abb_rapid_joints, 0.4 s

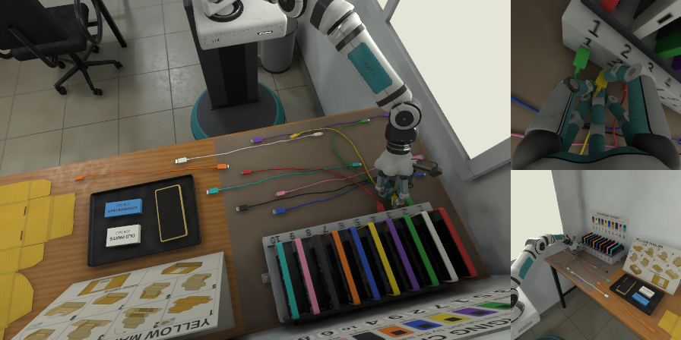R joints -31 65 49 -33 39 165, 829 371 844, 60 -3 -80, -32 -93 -20, 5, tips 0 -12 146, 32 -12 145, 3 9 146, 9 -4 143, -3 -1 149. Torso joints 595. Base. Camera 981 -56 1599, -38 6 -92, 20 98 -2
MoveAbsJ [-31.5,65.1,48.7,-33.0,39.0,165.0], vmax, fine, tool0;
g_MoveTo 5.1;
Set_thumb [0.0,-12.4,146.2];
Set_index [32.3,-11.6,144.7];
Set_middle [2.9,8.9,145.5];
Set_ring [9.0,-4.3,142.5];
Set_little [-3.4,-0.8,149.1];
Set_torso [595.2];
Set_base [0.0,0.0,0.0];

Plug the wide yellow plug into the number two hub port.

MoveAbsJ [-31.4,62.6,52.1,-31.3,38.3,162.7], vmax, fine, tool0;
g_MoveTo 0.0;
Set_thumb [0.0,-7.4,143.7];
Set_index [30.2,-10.1,144.5];
Set_middle [1.2,1.7,142.1];
Set_ring [5.3,-7.6,142.3];
Set_little [9.7,3.3,142.0];
Set_base [-0.1,0.0,0.0];
